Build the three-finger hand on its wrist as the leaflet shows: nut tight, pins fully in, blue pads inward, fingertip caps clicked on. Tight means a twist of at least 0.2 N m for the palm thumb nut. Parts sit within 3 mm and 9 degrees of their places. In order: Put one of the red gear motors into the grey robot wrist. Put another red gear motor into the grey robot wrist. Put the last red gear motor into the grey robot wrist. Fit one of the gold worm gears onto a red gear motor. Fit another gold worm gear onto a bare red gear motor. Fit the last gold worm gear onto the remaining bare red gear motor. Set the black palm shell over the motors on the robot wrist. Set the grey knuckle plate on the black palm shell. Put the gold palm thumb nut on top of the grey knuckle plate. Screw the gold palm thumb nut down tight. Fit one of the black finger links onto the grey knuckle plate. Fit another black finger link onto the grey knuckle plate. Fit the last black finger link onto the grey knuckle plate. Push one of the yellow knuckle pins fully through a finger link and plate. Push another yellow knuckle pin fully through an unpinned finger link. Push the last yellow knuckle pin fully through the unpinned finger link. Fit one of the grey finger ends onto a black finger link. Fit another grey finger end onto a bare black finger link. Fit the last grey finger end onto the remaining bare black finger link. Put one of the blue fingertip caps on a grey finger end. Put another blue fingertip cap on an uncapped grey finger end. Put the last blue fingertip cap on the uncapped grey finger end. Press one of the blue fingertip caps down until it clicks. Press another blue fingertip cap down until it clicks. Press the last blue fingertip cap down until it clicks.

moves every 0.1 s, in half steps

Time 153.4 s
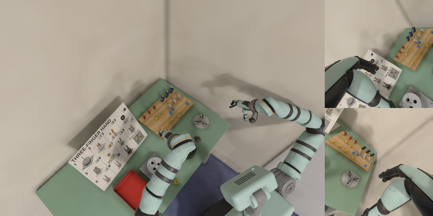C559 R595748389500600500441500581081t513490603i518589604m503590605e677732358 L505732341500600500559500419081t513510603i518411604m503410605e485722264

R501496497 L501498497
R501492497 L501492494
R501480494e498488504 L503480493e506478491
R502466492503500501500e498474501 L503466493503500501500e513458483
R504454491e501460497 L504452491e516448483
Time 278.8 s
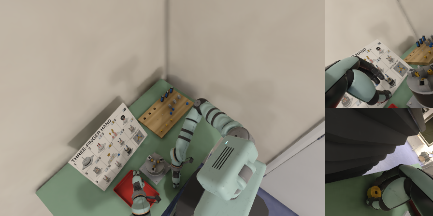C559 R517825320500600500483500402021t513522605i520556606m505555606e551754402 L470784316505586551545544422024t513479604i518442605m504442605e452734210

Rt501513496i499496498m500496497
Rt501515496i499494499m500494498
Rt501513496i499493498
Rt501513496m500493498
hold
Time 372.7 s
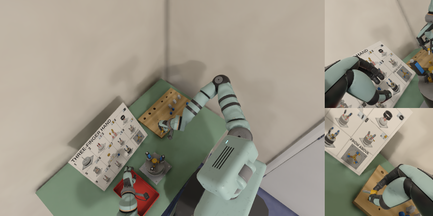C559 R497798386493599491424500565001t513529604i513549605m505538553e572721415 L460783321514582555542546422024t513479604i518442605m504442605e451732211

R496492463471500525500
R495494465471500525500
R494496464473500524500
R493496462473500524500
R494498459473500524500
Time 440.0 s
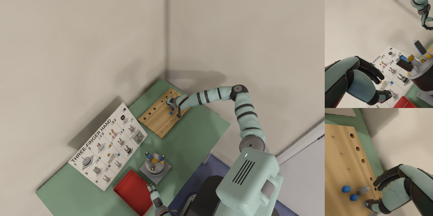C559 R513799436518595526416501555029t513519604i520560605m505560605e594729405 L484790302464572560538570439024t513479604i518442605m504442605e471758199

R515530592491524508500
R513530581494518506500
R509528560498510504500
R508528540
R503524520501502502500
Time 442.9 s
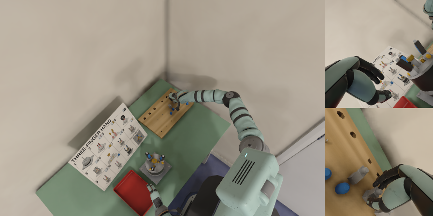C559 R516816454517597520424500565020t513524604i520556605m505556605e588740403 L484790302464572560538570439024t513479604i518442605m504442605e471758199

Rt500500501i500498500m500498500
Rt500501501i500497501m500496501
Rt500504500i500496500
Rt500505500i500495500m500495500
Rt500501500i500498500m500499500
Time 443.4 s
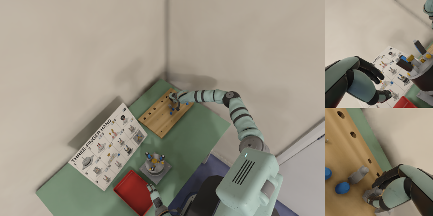C559 R516816454517597520424500565015t513525605i520553606m505552606e588740403 L484790302464572560538570439024t513479604i518442605m504442605e471758199

Rt500506498i500497499m500497498
Rt501512496i499495498m500495497
Rt501515495i499493497m500494497
hold
Rm499493498
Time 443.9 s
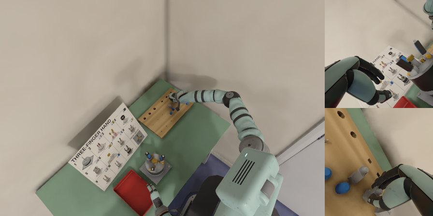C559 R516816454517597520424500565013t513526604i520552605m506552605e588740403 L484790302464572560538570439024t513479604i518442605m504442605e471758199

hold
hold
R501492497
R501486497
R501478497
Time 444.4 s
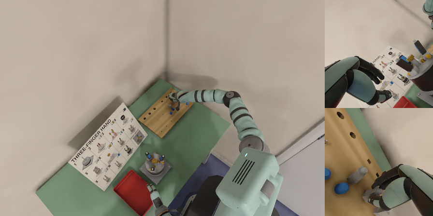C559 R516815454517597520424500565012t513527604i520551605m505552606e588740404 L484790302464572560538570439024t513479604i518442605m504442605e471758199

R501472494
R497464488500498500500t501509498i499496500m500495498
R492454476500494500500i499496499e508470505
R486448459500484500500i499495499
R481448439500474500500t501510497i499494498
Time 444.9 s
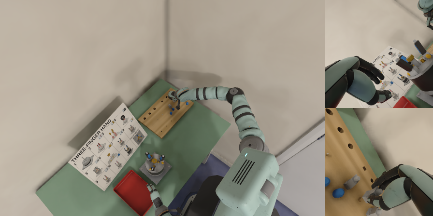C559 R514805449515597521420500560013t513526605i520552606m505552606e592733405 L484790302464572560538570439024t513479604i518442605m504442605e471758199

R475450426497468499500t501512496i499493498m500495497
R474454420497466499500t502513496m500494497
R475458421498464501500i498492497
R473462423498464501500t501513496
R474466424497464499500
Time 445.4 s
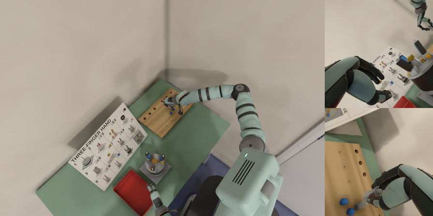C559 R507794428508597524405499531012t513527604i520552605m505551605e595727405 L484790302464572560538570439024t513479604i518442605m504442605e471758199

R474470424497464499500
R475470426498464501500
R476470428498462501500e490484499
R476472428497462499500
R476474428499464498500
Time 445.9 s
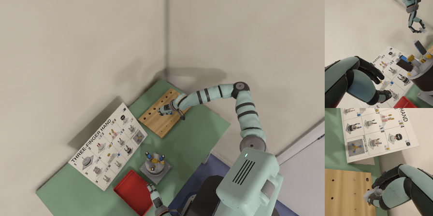C559 R499786408499597525400500497012t513527604i520552605m505551605e593723405 L484790302464572560538570439024t513479604i518442605m504442605e471757199

R473476427498464501500
R475476429498464501500
R476476428497464499500t501511496i499494498m500495498
R475478426497464499500t501509497m500496498
R475478426500464500500t501510497
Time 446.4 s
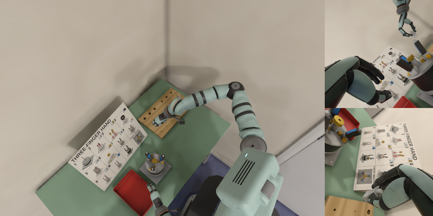C559 R492781388491597522407500463013t513526604i520552605m505551605e586722404 L484790302464572560538570439024t513479604i518442605m504442605e471757199

R474478424500464500500i499495499m500496499
R474478420497466499500
R473478418497466499500
R471480415499464498500
R469482413500464500500e439502481
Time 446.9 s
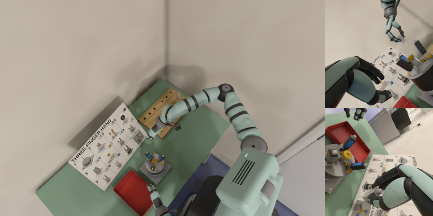C559 R483775366486597517425501434013t513526604i520553606m505552606e573723402 L484790302464572560538570439024t513479604i518442605m504442605e471757199

R472486416498472501500e442502479
R474492424498478501500e446506477
R481502443500488500500
R491514463
R498516482
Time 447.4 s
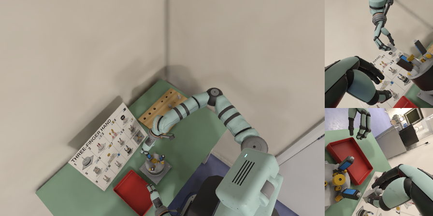C559 R477776348483597515437501422013t513526604i520553606m505552606e561724396 L484790302464572560538570439024t513479604i518442605m504442605e471757199

R501514494498500501500
R503508501
R503504501
hold
hold
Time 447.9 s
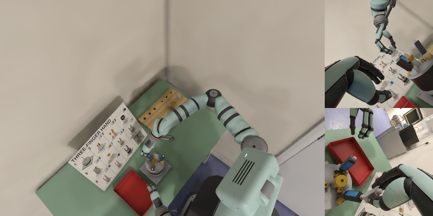C559 R477778348483598514437500422013t513526604i520553606m505552606e560726396 L484790302464572560538570439024t513479604i518442605m504442605e471757199

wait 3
R504496502
hold
hold
R502498499
hold
hold
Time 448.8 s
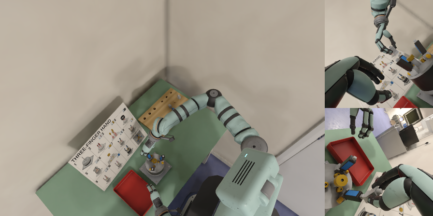C559 R477779348483598514437500422013t513526604i520553606m505552606e561726396 L484790302464572560538570439024t513479604i518442605m504442605e471757199

R503500501497494499500t500509498i499494498
R503502501492488498500
R503502501492488498500
R503504501494492499500
R503504501
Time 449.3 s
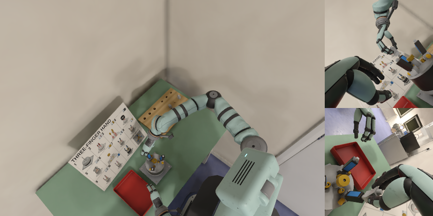C559 R477780348483598507444497417013t512526605i520552605m505552605e561729396 L484790302464572560538570439024t513479604i518442605m504442605e471757199

R503504501
R502502499
R503502498
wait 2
R502498499
hold
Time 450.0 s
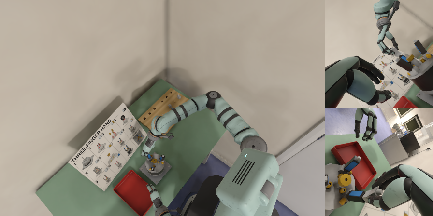C559 R477781348483598507444497417013t512526605i520552605m505552605e561730396 L484790302464572560538570439024t513479604i518442605m504442605e471757199

hold
hold
R503500501
R503502501
R502502499
R502502499
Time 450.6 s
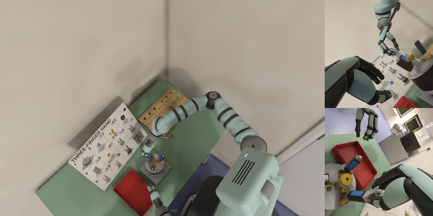C559 R477782348483598507444497417013t512526605i520552605m505552605e561731396 L484790302464572560538570439024t513479604i518442605m504442605e471757199

hold
Rt501507498i500496499m500497499
R502500499t501503500i500499500m500499500
Rt500499500i500501500m500501500
Rt500499500i499501500m500501500
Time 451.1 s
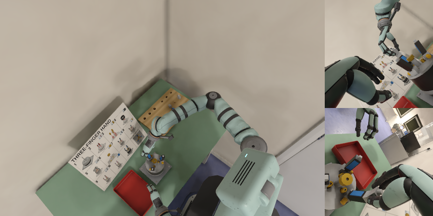C559 R477783348483598507444497417015t512525605i520553606m505553606e561731396 L484790302464572560538570439024t513479604i518442605m504442605e471757199

Rt500498500i500502500m500502500
Rt500498500i500503500m500503500
Rt500495500i500505500m500505500
Rt501496500
Rt501498500
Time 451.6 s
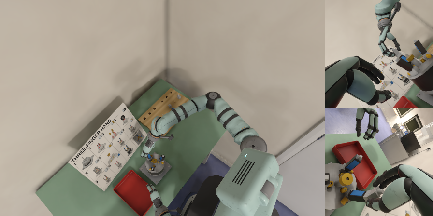C559 R477783348483598507444497417025t513520605i520558606m505558606e561731396 L484790302464572560538570439024t513479604i518442605m504442605e471757199

hold
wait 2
R502488499
R502478499
R504466500
R506458501
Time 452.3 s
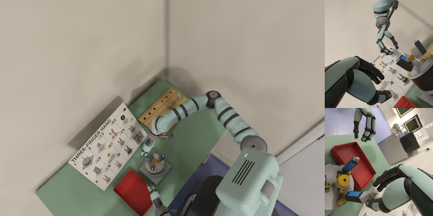C559 R477779348483598507444497417026t513520605i520559606m505558606e561729397 L484790302464572560538570439024t513479604i518442605m504442605e471757199

R507460512
R513466529502500499500
R523478552506500499500
R533490572511500498500
R538500584514500496500
